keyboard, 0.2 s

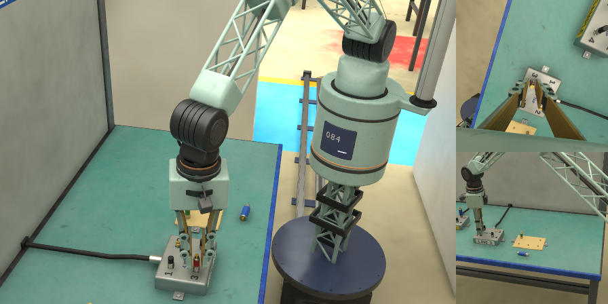R -30 808 846, 0 100 0, -100 0 -10, 21. Base. Camera 1771, 3 53 85, 100 -5 0

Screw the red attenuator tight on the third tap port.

> q17
